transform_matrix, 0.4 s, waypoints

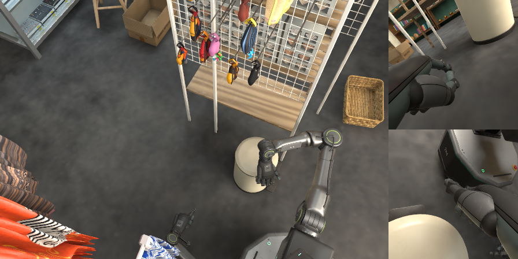R 363 -482 404, 28 -23 -93, -61 71 -36, 0, tips 77 114 95, 28 96 125, 6 99 132, -16 93 126, -38 81 108. L 655 -89 101, -5 -28 -96, -18 95 -27, 0, tips 39 -93 113, 34 -130 144, 6 -48 76, -11 -45 70, -26 -45 65. Camera 299 206 2194, 27 -37 -89, -88 -47 -7
right matrix: -0.743 -0.609 0.279 0.363 -0.667 0.708 -0.232 -0.482 -0.056 -0.358 -0.932 0.404; gripper: 0.000; thumb: 0.077 0.114 0.095; index: 0.028 0.096 0.125; middle: 0.006 0.099 0.132; ring: -0.016 0.093 0.126; little: -0.038 0.081 0.108
left matrix: -0.983 -0.176 -0.054 0.655 -0.155 0.947 -0.282 -0.089 0.100 -0.269 -0.958 0.101; gripper: 0.000; thumb: 0.039 -0.093 0.113; index: 0.034 -0.130 0.144; middle: 0.006 -0.048 0.076; ring: -0.011 -0.045 0.070; little: -0.026 -0.045 0.065

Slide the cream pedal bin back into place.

right matrix: -0.878 -0.428 0.215 0.405 -0.476 0.832 -0.287 -0.458 -0.056 -0.354 -0.934 0.470; index: 0.028 0.095 0.125; middle: 0.006 0.100 0.132; little: -0.037 0.080 0.108
left matrix: -0.983 -0.176 -0.053 0.656 -0.155 0.947 -0.281 -0.090 0.100 -0.268 -0.958 0.101; index: 0.034 -0.130 0.145; middle: 0.006 -0.048 0.077
